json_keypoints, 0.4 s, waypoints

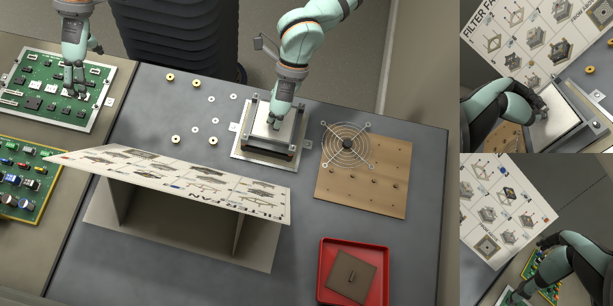R 462 15 244, 0 0 -100, 100 0 0, 81, tips 13 -10 103, 18 89 104, 3 90 105. L 390 366 93, -3 -3 -100, -100 -6 3, 1, tips 13 -33 104, 20 -46 106, 6 -47 105. Base. Camera 841 386 933, -38 -10 -92, -25 97 0
{"right": {"points": [462.4, 15.4, 364.4, 411.9, 15.4, 244.4, 512.5, 15.2, 244.3], "thumb": [12.6, -10.3, 103.3], "index": [17.8, 89.0, 104.3], "middle": [3.4, 89.6, 105.3]}, "left": {"points": [393.5, 369.5, 212.7, 380.2, 365.3, 93.1, 400.7, 366.5, 92.5], "thumb": [12.9, -32.9, 104.3], "index": [19.9, -45.5, 105.5], "middle": [5.8, -46.6, 104.6]}, "base": [0.0, 0.0, 0.000]}

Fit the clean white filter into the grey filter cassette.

{"right": {"points": [462.4, 15.6, 364.3, 412.0, 15.7, 244.4, 512.6, 15.5, 244.3]}, "left": {"points": [388.4, 365.1, 209.4, 378.8, 364.4, 89.3, 398.7, 365.6, 89.4], "thumb": [13.7, -43.5, 100.7], "index": [18.5, -39.4, 103.3], "middle": [4.9, -41.5, 102.1]}, "base": [-0.1, 0.0, 0.000]}
